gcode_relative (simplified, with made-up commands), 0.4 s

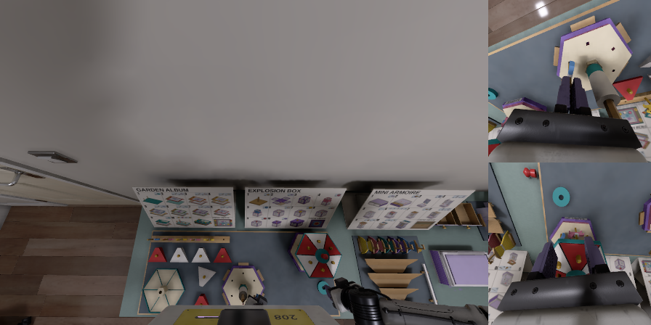R 22 -337 214, 0 0 -100, -25 97 0, 48. L -48 -46 134, 0 0 -100, 50 87 0, 5. Base. Head 0 69. Camera 216 0 995, 36 0 -93, 0 -100 0

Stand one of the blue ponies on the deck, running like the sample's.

T2 G91 G1 X0.3 Y0.4 Z-6.2 A0.0 B0.0 C0.0 S0.3
